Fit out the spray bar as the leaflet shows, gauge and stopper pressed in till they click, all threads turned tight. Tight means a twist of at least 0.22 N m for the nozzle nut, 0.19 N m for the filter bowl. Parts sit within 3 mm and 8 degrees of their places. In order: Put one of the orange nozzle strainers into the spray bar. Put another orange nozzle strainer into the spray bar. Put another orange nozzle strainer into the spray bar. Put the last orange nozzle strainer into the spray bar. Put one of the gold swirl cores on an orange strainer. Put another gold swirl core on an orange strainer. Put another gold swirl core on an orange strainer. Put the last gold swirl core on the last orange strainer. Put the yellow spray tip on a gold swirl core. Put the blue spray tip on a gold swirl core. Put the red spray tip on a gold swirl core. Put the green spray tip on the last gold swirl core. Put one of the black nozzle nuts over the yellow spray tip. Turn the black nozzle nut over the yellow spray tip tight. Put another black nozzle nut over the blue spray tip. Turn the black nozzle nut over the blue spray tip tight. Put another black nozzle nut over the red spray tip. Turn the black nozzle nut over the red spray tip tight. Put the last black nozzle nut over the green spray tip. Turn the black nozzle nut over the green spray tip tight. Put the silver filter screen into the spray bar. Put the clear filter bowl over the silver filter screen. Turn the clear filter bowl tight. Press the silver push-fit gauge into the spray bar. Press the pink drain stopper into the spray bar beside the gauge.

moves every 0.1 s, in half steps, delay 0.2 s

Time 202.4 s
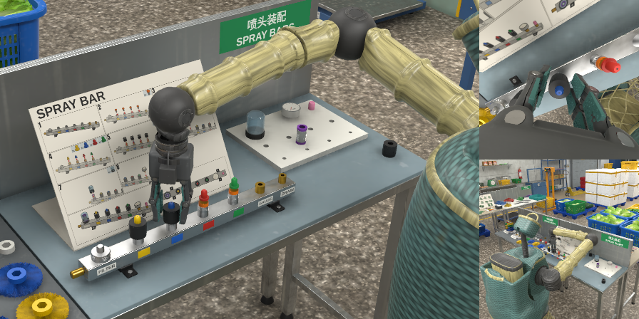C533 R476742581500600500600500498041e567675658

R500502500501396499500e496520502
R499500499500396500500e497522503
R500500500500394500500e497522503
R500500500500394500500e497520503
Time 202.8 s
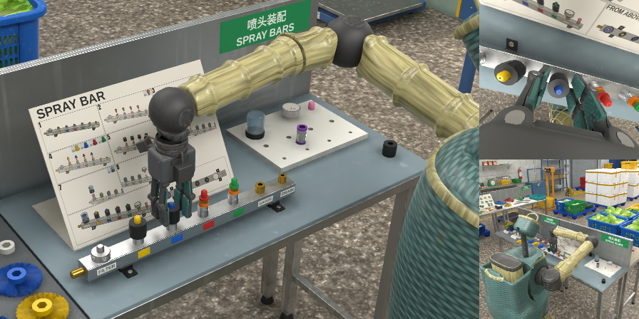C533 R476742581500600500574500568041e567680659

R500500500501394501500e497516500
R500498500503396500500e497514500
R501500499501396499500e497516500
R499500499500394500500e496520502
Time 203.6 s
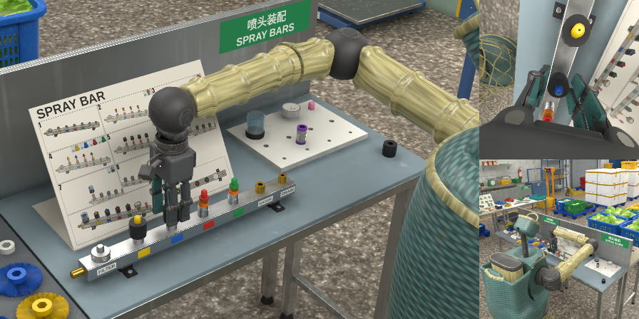C533 R475742581500600500432500574041e566688660

R500500500500394500500e499514501
R500500500501396501500e499514501
R500500500501396501500e500510500
R501500499501394499500e499508499
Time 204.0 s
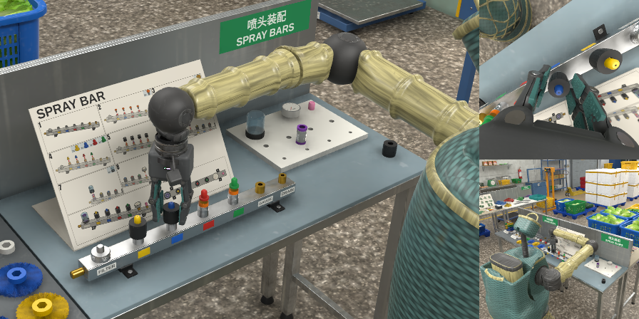C533 R476742581500600500400500505041e565691660

R500500500501394499500e497514500
R499498499500396500500e499512501
R501502499500396500500e500508500
R501500501500394500500e500508500
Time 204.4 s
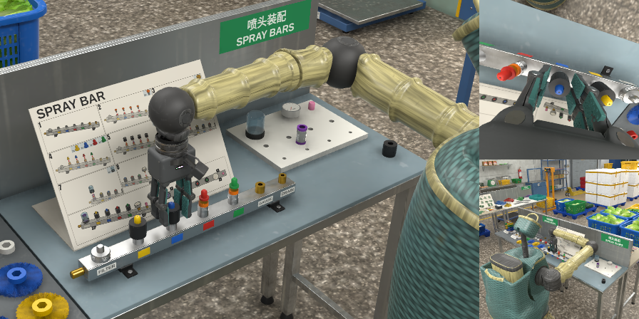C533 R476742581500600500426500433041e565693660

R500498500501394499500e499508499
R500498500501396499500e497508500
R499502499500414500500
R499500499500446500500e500502500
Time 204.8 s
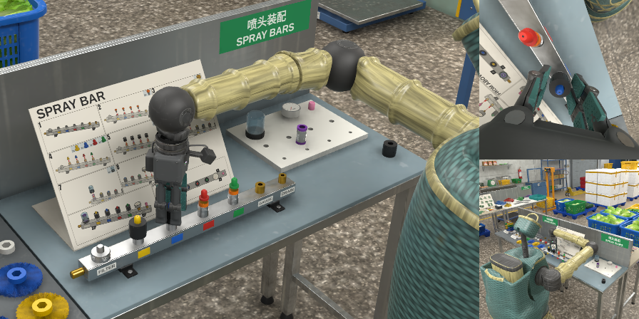C533 R476741581500600500495500400041e565695660

R501502499500472500500
R500498500
hold
hold
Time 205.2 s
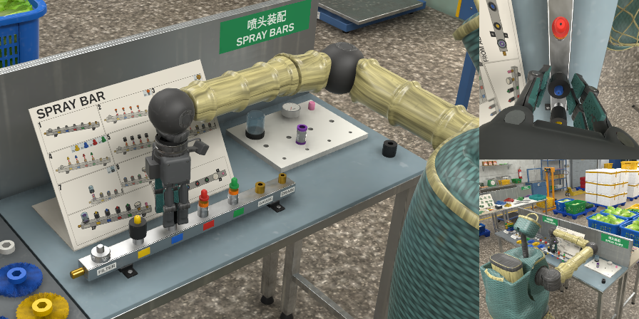C533 R476742581500600500539500408041e565696660

R500500500500500500482
R500500500
hold
hold
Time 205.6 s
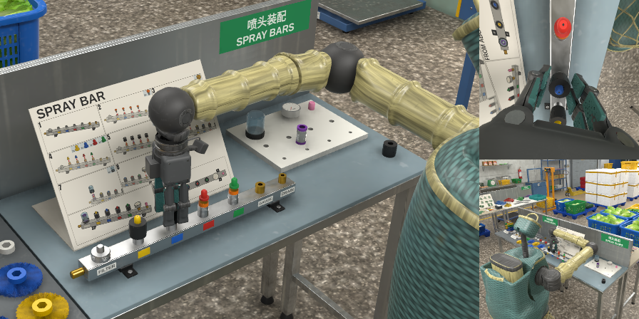C533 R476742581500600500540500408040e565696660

hold
hold
R499500501500516500490
R499500501500542500500e499498499
R499500501501568501500e500500500
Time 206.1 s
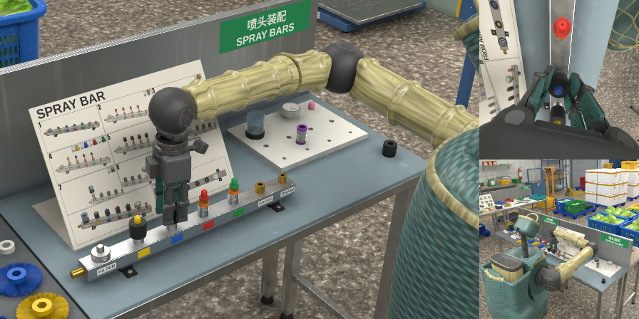C533 R476742580500600500540500408030e565696660

R499500501500590500500e500498500
R499500501500602500500e500492500
R499500501501606501500e500490500
R499500501500606500500
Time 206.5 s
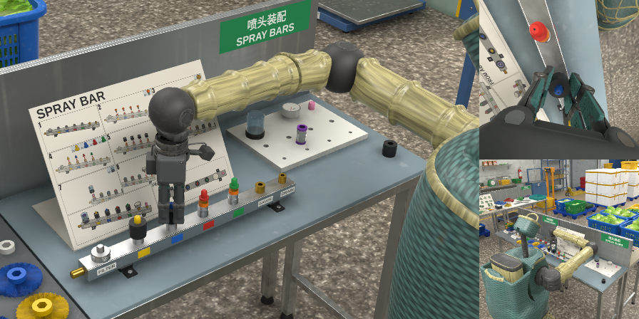C533 R476742580500600500496500400030e565696660

R499500501500608500500e503486500
R499500501501608501500e503488500
R499500501499606501500e503490500
R499500501499606501500e503490503
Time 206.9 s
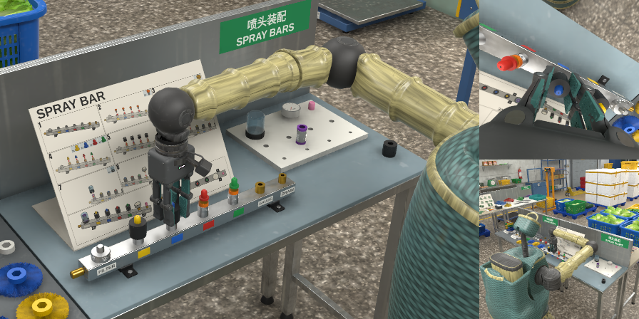C533 R476742580500600500427500432030e565693660

R499498501501606501500e501490501
R499498501500608503500e503484500
R499498501500608503500e504488501
R499498501501606501500
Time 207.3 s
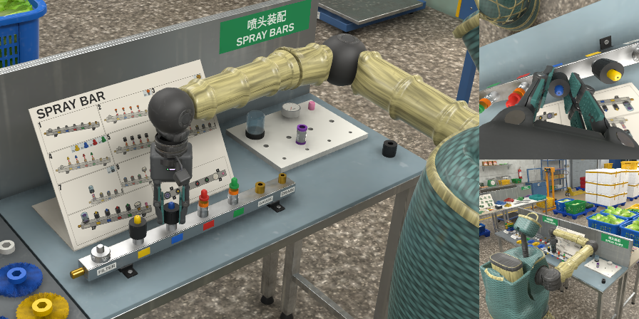C533 R476742580500600500400500503030e565691660

R499498501500606503500e503482500
R499498501500584503500
R499498501501542501500
hold
